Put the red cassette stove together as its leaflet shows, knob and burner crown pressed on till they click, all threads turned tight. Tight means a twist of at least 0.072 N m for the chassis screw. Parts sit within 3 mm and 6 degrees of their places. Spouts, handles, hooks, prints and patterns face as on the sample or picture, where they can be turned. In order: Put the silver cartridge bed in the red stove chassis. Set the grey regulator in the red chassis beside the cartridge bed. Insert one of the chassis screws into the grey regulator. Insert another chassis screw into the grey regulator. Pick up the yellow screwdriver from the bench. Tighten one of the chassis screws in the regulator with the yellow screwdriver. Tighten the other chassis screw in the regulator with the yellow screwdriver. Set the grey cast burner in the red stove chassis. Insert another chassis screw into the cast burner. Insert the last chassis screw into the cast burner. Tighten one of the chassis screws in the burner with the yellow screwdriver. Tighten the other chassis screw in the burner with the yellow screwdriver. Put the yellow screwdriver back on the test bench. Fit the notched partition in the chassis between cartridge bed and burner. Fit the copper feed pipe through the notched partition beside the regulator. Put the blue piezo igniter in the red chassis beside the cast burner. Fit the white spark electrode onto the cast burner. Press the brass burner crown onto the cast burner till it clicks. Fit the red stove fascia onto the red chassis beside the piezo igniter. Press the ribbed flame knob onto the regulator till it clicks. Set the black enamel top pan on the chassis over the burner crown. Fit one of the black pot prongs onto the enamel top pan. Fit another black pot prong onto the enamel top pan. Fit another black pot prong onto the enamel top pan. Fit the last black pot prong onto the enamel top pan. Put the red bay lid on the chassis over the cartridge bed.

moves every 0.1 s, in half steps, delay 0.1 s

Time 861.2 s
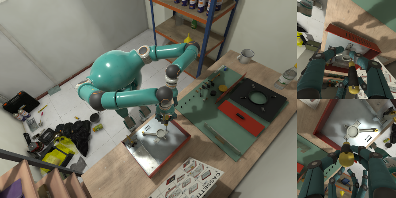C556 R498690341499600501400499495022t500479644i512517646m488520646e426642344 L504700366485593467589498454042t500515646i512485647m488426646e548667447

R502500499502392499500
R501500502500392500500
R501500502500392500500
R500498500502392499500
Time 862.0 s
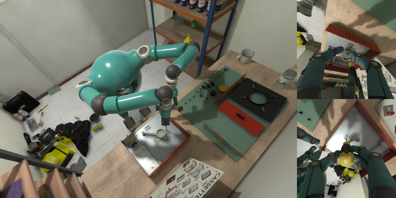C556 R499690341499600499511499401022t500479644i512517646m488520646e427646342 L504700366485593467589498454042t500515646i512485647m488426646e548667447

R500500500503392501500
R500500500500392500500
R498500501502394499500
R498500501503400501500
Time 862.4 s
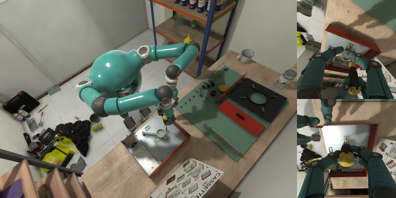C556 R499690341500600499580499440022t500479644i512517646m488520646e427649340 L504700366485593467589498454042t500515646i512485647m488426646e548667447

R500500500500438500500
R500500500500478500500
hold
hold
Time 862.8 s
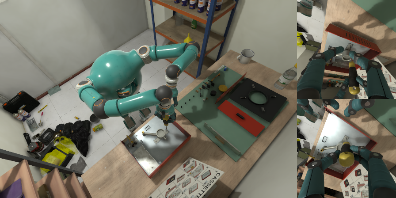C556 R499690341500600500597499474022t500479644i512517646m488520646e427650339 L504700366485593467589498454042t500515646i512485647m488426646e548667447

R501500502
hold
hold
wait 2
R500500500498500501500
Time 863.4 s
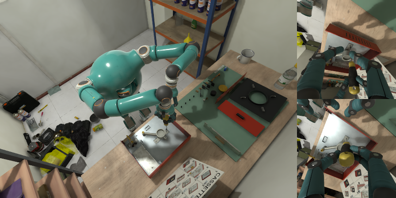C556 R499690341500600500597500474022t500479644i512517646m488520646e427650339 L504700366485593467589498454042t500515646i512485647m488426646e548667447

R500504500
R500510500
R500512500500506500500
R500508500499514498500
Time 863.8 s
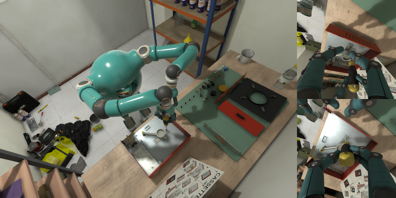C556 R499692341500600499596500472022t500479644i512517646m488520646e427651339 L504700366485593467589498454042t500515646i512485647m488426646e548667447

R502504499499524498500
R502502499500540500500
R502502499500572500500e502488508
R502500499500600500500
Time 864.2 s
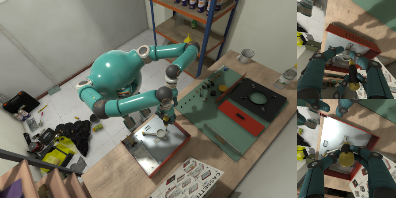C556 R499693341500600499586499449022t500479644i512517646m488520646e427651339 L504700366485593467589498454042t500515646i512485647m488426646e548667447

R501500497498612501500
R501500497498616501500
R499500498497616499500
R499500498497614499500e496486506
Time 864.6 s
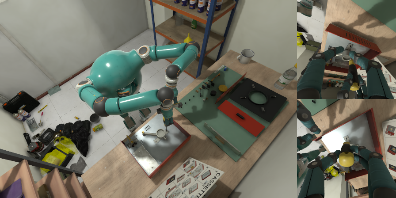C556 R499693341499600499509499400022t500479644i512517646m488520646e427648341 L504700366485593467589498454042t500515646i512485647m488426646e548667447

R499500498499616498500
R501500497499616498500
R499502496498616501500
R497502499498616501500e497482509
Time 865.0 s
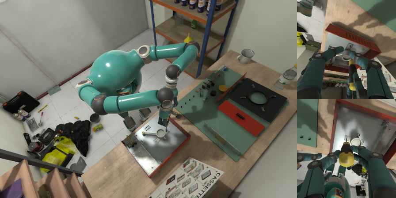C556 R499693340499600500429499429022t500479644i512517646m488520646e427645342 L504700366485593467589498454042t500515646i512485647m488426646e548667447

R497500499498616501500
R497500499498616501500
R498502501497616499500
R498502501497614499500
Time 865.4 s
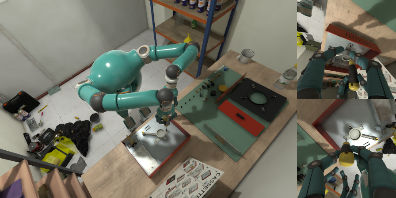C556 R499693340499600501400499509022t500479644i512517646m488520646e426642344 L504700366485593467589498454042t500515646i512485647m488426646e548667447

R497502499500616500500e495482510
R498502501500616500500
R499502503498616501500
R499502503498616501500
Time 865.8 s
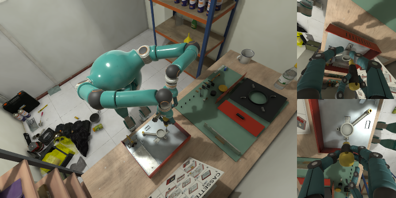C556 R498693340501600501444499583022t500479644i512517646m488520646e425638346 L504700366485593467589498454042t500515646i512485647m488426646e548667447

R499502503498616501500
R499502503497614499500e500476521
R501502502497614499500
R500502500500608500500
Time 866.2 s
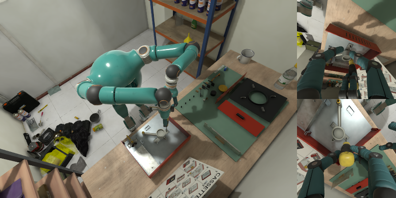C556 R498693341501600500516500599022t500479644i512517646m488520646e424634349 L504700366485593467589498454042t500515646i512485647m488426646e548667447

R500502500500568500500
hold
R500502500500504500500
hold
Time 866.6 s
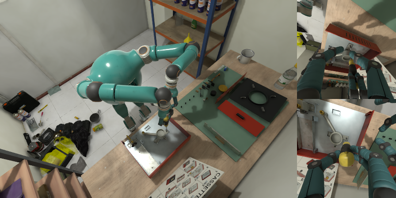C556 R498693341502600500555499584022t500479644i512517646m488520646e425632352 L504700366485593467589498454042t500515646i512485647m488426646e548667447

hold
R500502500498542501500
R502502499498586501500e504498507
R503502501500600500500
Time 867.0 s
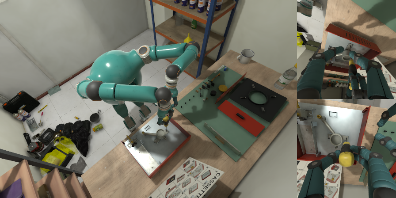C556 R498693341501600499578499562022t500479644i512517646m488520646e425631353 L504700366485593467589498454042t500515646i512485647m488426646e548667447

R500502500500596500500
R500502500498560501500
hold
R500502500500504500500
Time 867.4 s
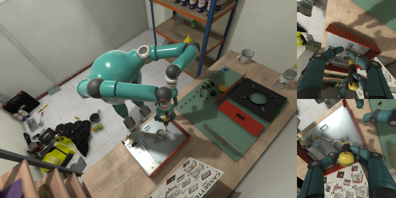C556 R499693341501600499598499521022t500479644i512517646m488520646e426630355 L504700366485593467589498454042t500515646i512485647m488426646e548667447

R500502500500500500500
hold
hold
R500498500500492500500
R500494500500484500500
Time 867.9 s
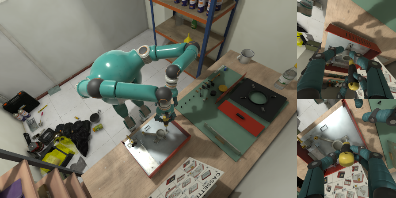C556 R499693341501600499598499521022t500479644i512517646m488520646e426630355 L504700366485593467589498454042t500515646i512485647m488426646e548667447

R499488498500480500500
R499486498500474500500
R500490500501444502500
R500496500503412501500
